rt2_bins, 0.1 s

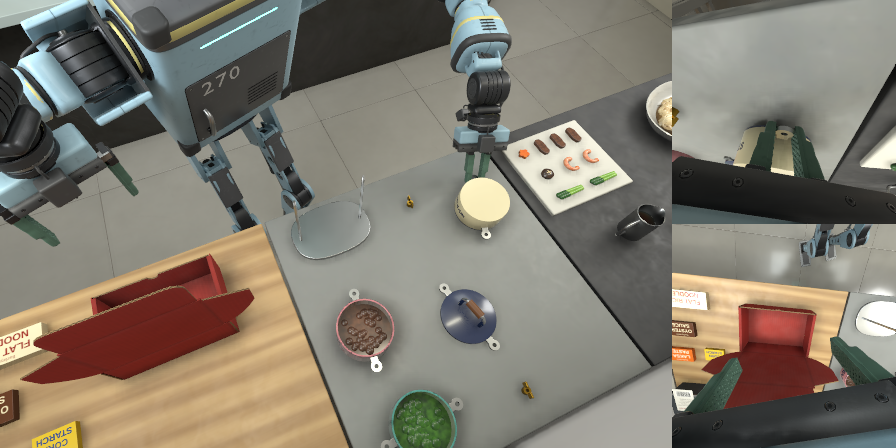R 310 -379 339, 0 0 -100, 0 100 0, 110. L 562 305 30, 42 -34 -84, 63 78 0, 21. Base. Camera 753 -312 817, -36 32 -88, 67 74 -1

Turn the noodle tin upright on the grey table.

0 128 128 128 128 128 128 0 129 128 136 130 133 128 255 128 128 128
